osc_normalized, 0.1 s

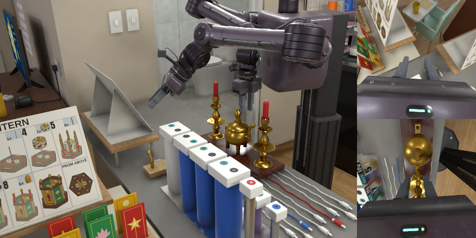R 229 63 233, 0 0 -100, -91 -42 0, 30. L 592 183 345, 70 -15 -70, -19 -98 1, 36. Base. Camera 665 1242 733, -13 -91 -39, -98 17 -5

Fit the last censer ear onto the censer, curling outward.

[0.066, -0.082, 0.054, -0.029, -0.020, 0.120, 0.45, 0.010, -0.054, -0.032, -0.003, 0.066, 0.183, 0.34, 0.000, 0.000, 0.000]
